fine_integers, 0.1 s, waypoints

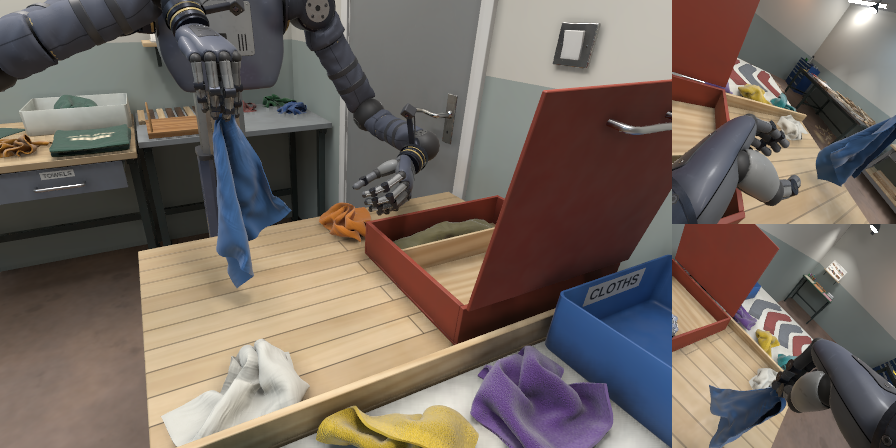R 483 -73 1159, 16 5 -99, 95 26 17, 0, tips 13 45 122, 22 47 124, 3 54 126, -13 46 122, -28 49 109. L 477 180 977, -10 -94 -32, -99 11 -1, 42, tips 16 -21 124, 21 -77 125, 4 -79 125, -13 -80 122, -28 -82 110. Base. Camera 1165 -195 1304, -81 37 -46, 41 91 1
48259,-7279,115943,18390,24160,2133,0,1327,4537,12237,2173,4655,12433,279,5400,12607,-1278,4637,12156,-2778,4931,10939,47685,17962,97665,13432,-15140,9758,4211,1551,-2064,12368,2121,-7685,12495,416,-7865,12451,-1297,-8049,12169,-2771,-8168,10956,0,0,0

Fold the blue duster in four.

48234,-7265,115963,18342,24184,2122,0,1975,7498,10561,1811,2842,11437,434,4162,12004,-1279,4729,12157,-2772,5000,10937,48120,16247,98242,13554,-14958,9941,5025,1536,-1397,12405,2121,-7921,12528,413,-7891,12436,-1299,-8029,12167,-2783,-8170,10954,6,0,-6
